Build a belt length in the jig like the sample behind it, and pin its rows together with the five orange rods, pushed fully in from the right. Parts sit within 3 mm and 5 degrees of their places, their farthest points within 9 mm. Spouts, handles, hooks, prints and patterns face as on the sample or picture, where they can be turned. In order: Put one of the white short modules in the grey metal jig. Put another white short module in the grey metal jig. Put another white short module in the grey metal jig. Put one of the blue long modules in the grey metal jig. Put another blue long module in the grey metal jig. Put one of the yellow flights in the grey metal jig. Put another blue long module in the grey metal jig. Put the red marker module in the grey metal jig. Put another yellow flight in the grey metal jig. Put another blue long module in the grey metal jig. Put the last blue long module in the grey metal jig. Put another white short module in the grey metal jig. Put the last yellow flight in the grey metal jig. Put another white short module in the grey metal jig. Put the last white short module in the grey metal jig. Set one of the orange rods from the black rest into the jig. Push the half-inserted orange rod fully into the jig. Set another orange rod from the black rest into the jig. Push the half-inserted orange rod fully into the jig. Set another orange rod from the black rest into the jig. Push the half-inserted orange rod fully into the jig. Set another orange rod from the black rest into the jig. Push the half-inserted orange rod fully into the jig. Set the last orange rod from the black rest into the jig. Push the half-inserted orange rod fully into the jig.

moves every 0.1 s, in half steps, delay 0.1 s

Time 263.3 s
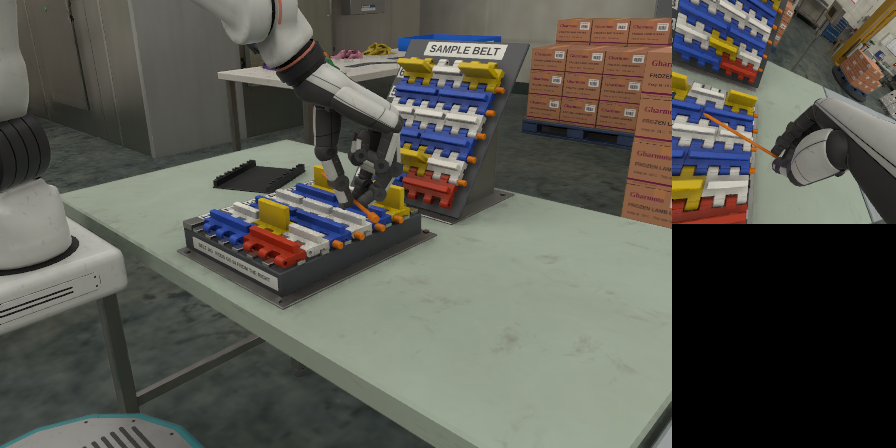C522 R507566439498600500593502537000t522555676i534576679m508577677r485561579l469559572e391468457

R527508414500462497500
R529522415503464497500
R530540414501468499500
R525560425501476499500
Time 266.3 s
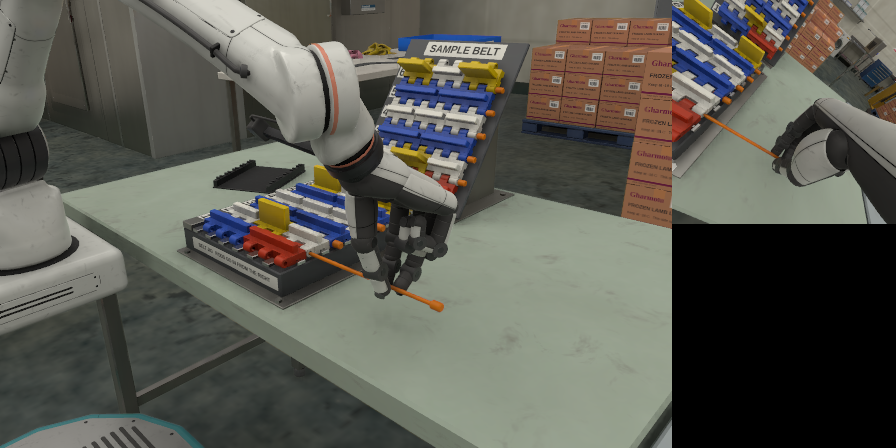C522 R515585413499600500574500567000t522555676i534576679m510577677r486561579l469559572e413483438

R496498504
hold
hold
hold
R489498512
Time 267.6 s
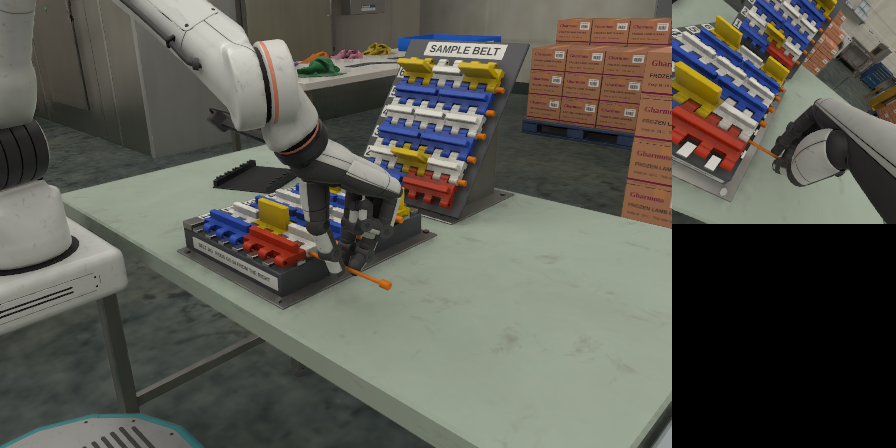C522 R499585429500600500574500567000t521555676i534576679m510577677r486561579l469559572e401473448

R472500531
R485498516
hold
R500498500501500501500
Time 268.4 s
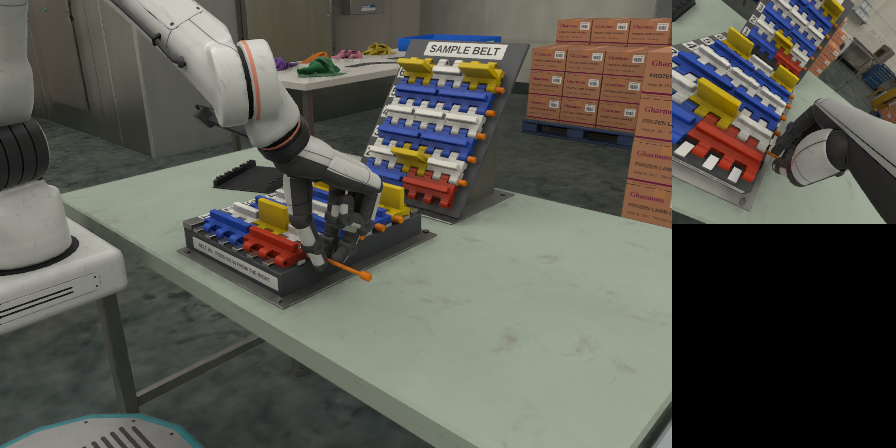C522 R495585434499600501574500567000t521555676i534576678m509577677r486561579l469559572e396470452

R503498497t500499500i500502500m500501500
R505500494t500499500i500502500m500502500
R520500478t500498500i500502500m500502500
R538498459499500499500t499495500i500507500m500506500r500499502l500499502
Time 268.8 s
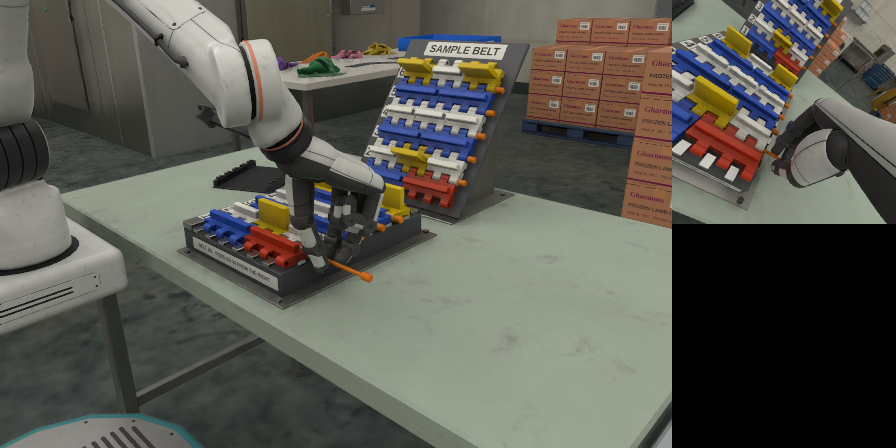C522 R496585433499600500574500567005t522552677i534578679m510579677r486561579l469559572e397470451

R556498442499498499500t500492499i500510499m500508500r500500505l500500504
R562498435t500494499r500498505l500499505
R561498431499498499500t500497500i500504500m499504500r500497509l502497508
R548498433
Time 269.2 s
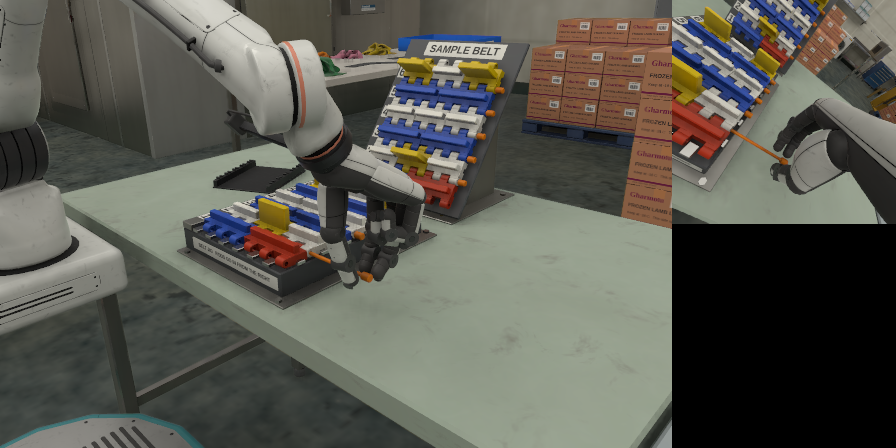C522 R508585420499600500573501568021t521545676i534588678m510587677r486560585l468558577e407477444

R515498448r500501505l501499503
R483496468r500500503l500500503
R470494497r500500503
R468496520r500499502
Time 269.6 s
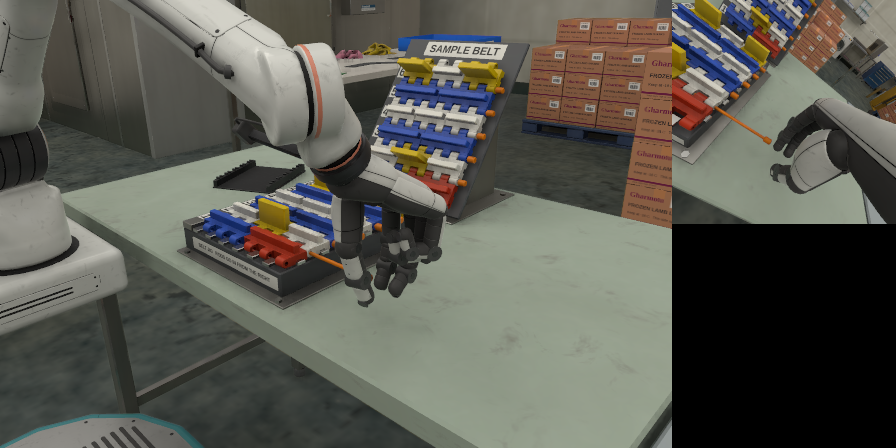C522 R509585410500600500573500569022t521545677i534588678m509588677r486558592l469556584e410481438

R465500535r500499502l501500501
R461500543r500499501
R455500549500498500500
R453498549
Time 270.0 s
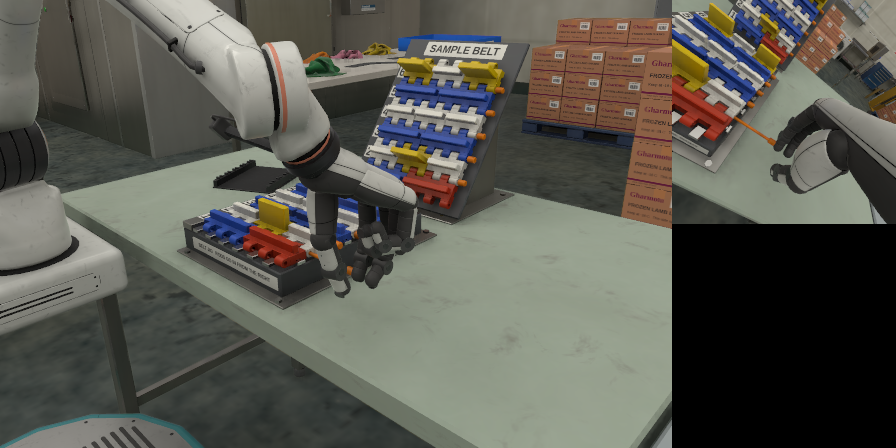C522 R503585417501600499573500569021t521545677i533587678m509588677r486557594l470556585e405476442

R455500546
R461500543
R468500535
R474500525
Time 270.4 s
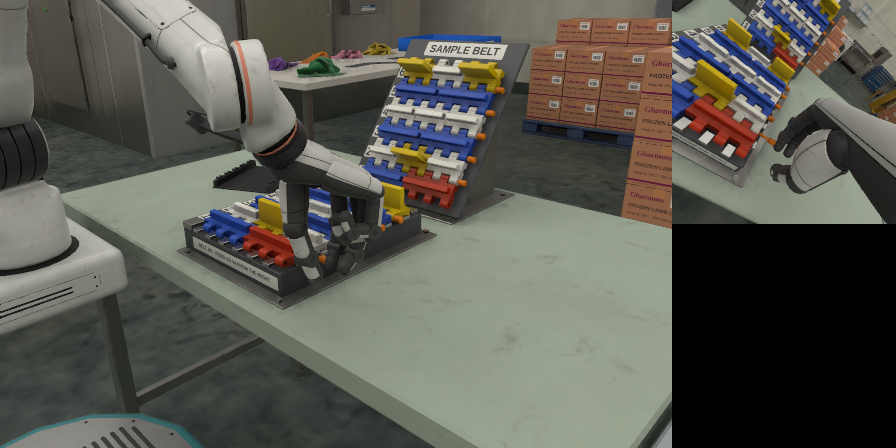C522 R494585427501600499573500569021t521545677i533587678m509588677r486557594l470556585e397471449

R485500516
R492500509
hold
Ri500501500
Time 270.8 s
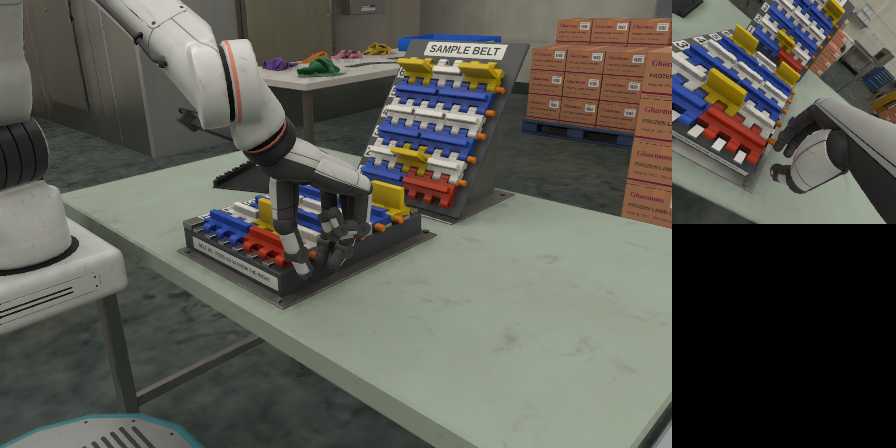C522 R491585429500600499572500569021t521545677i534587678m509588677r486557594l470556585e394470451

hold
hold
R503494497t500494500i501508500m500506501
R510486493t500489500i501515500m500511501
R518470487t500487500i500517499m500513500
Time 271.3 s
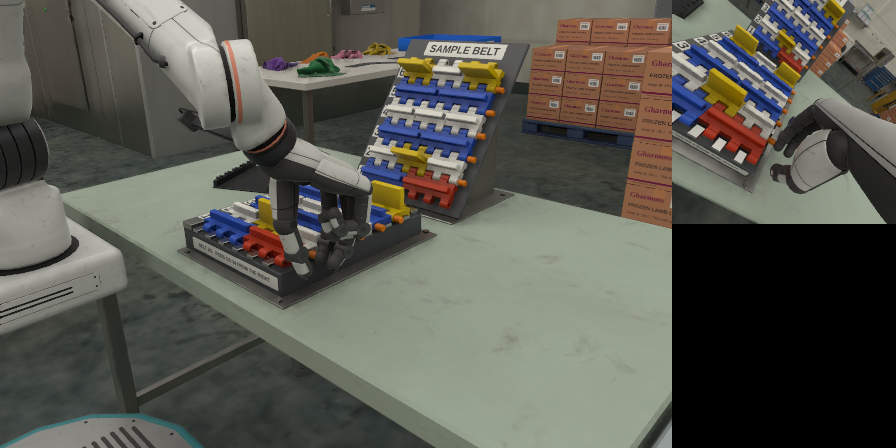C522 R492584429500600499572500569028t521542677i534592678m509591678r486557594l470556585e395470450

R525452482i500508500
R539438476
R550432470i500498501
R552436467
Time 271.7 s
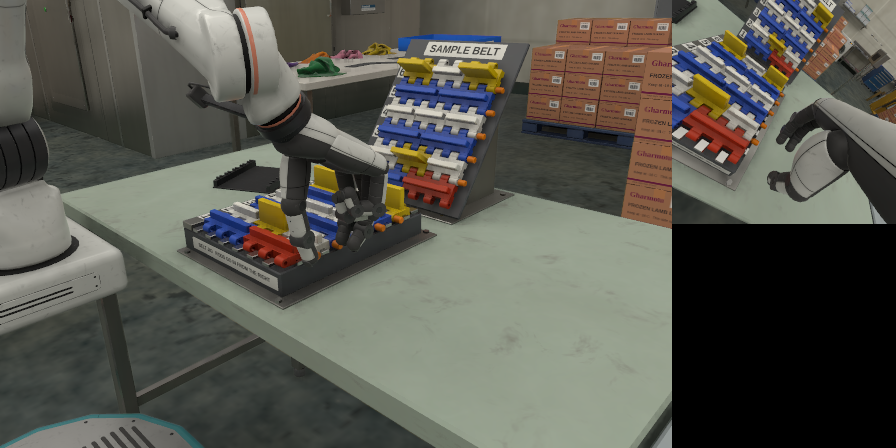C522 R499573424500600499572500569050t521532677i534603678m509602678r486557594l470556585e398471448

R550440467
R541450473
R530464482
R515480492
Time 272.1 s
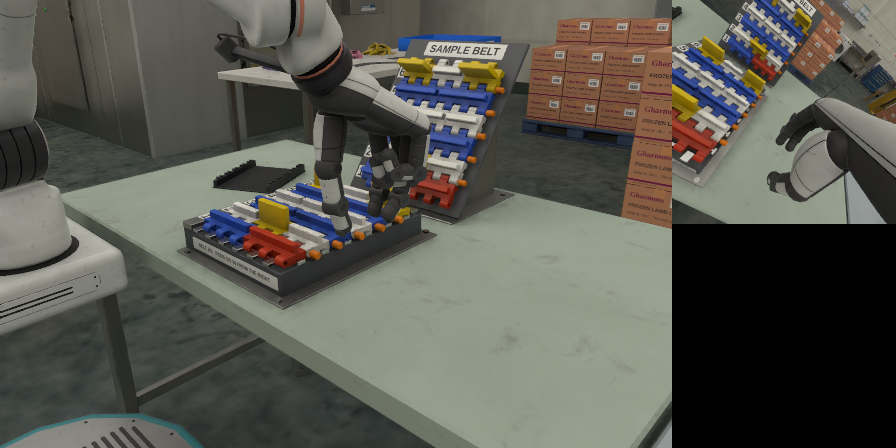C522 R509562417500600499572501569050t521531677i534602678m509602678r486557594l470556585e404475445

hold
hold
hold
hold
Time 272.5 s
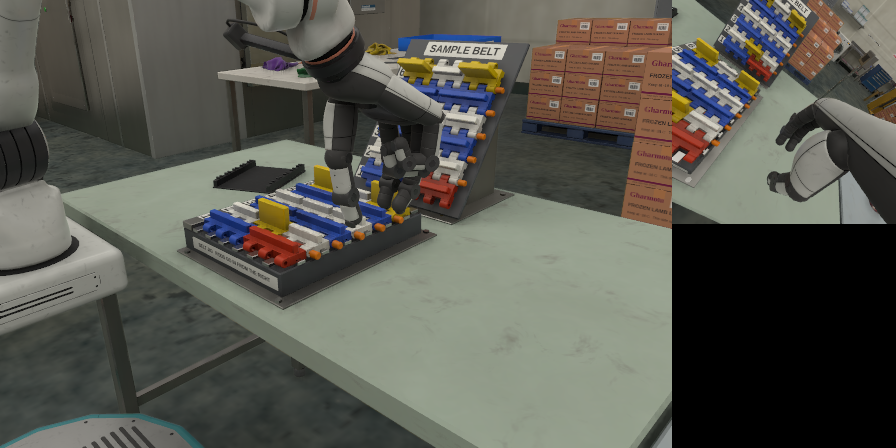C522 R510560417500600499572500569050t521531677i534602678m509602678r486557594l470556585e404475444

hold
hold
hold
hold
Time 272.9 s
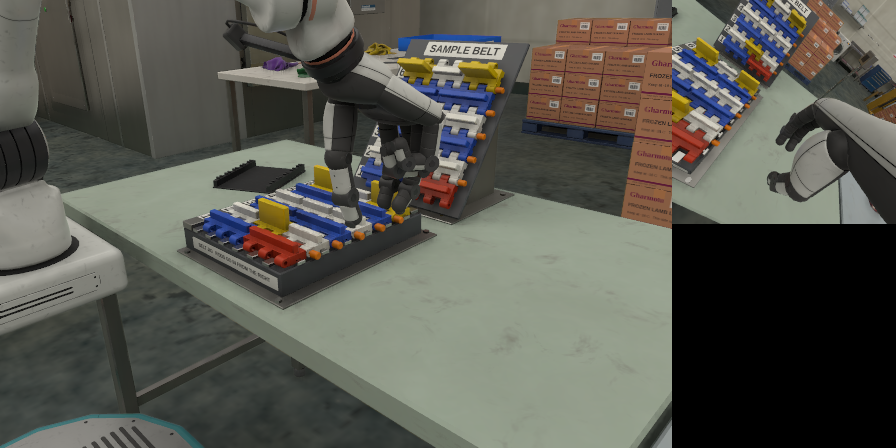C522 R510560417500600499572500569050t521531677i534602678m509602678r486557594l470556585e404475444

hold
hold
hold
hold
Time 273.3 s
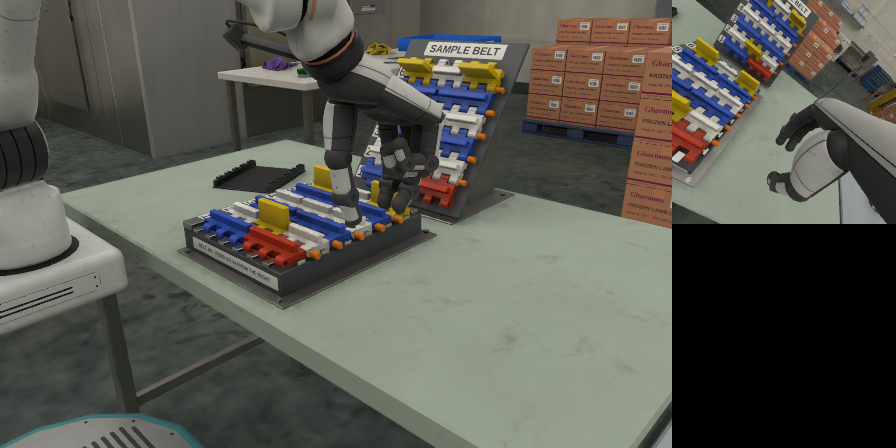C522 R510560417500600499572500569050t521531677i534602678m509602678r486557594l470556585e404475445

done
